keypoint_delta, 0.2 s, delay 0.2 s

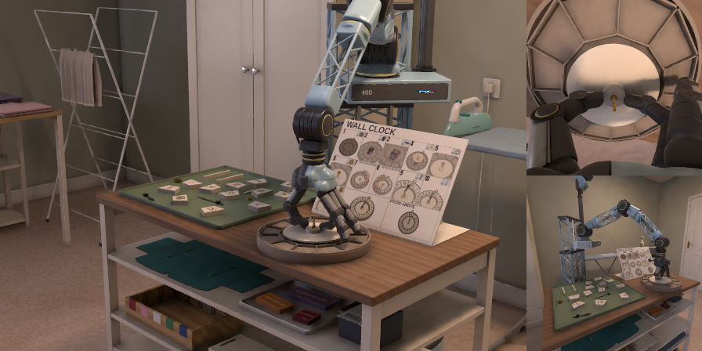R 133 661 1917, 2 100 -2, 87 -3 -49, 31, tips 0 -29 158, 30 110 169, 0 25 160, -30 101 173. Base. Camera 708, 0 26 97, 100 0 0

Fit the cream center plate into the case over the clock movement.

R500507500512499493487500508t500503499i500501499m500495498r500500500
